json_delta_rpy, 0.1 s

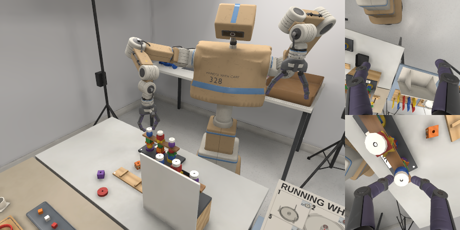R 377 -361 952, 0 0 -100, 61 -79 0, 33, tips 0 -25 146, 0 25 147. L 376 249 1238, 3 0 -100, -1 100 0, 126, tips 0 75 146, 0 -74 147. Base. Camera 1353 46 1630, -84 -24 -49, -28 96 1

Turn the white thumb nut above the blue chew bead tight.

{"right": {"position": {"x": 0.5, "y": 1.5, "z": -0.7}, "rotation": {"roll": 0.0, "pitch": 0.1, "yaw": 5.0}}, "left": {"position": {"x": 0.0, "y": -0.4, "z": 0.1}}}
